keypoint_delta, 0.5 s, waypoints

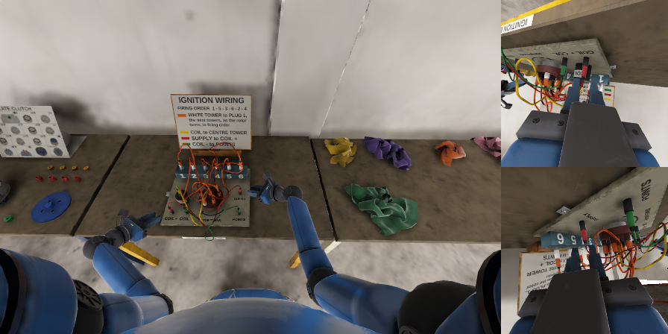R 8 781 468, -71 57 42, -51 0 -86, 20. L -415 790 337, 42 57 71, -86 -1 51, 20. Base. Head 0 52. Camera 880, 0 79 62, 100 0 0

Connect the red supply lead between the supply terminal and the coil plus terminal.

R540449476501501500501501500 L476449460501501499501501498 B500500500
